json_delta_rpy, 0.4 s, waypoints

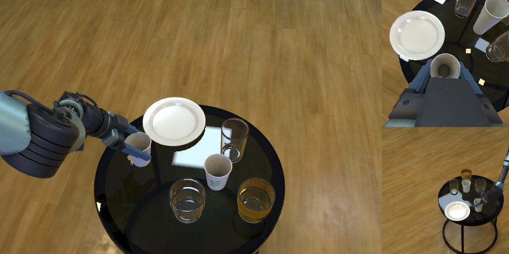R 444 24 546, 54 -20 -82, -34 -94 0, 63. Camera 228 -499 1336, 36 50 -79, 81 -59 -1

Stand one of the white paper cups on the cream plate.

{"arm": {"position": {"x": 12.7, "y": 8.1, "z": 30.6}, "rotation": {"roll": 0.0, "pitch": 0.0, "yaw": 2.9}}}
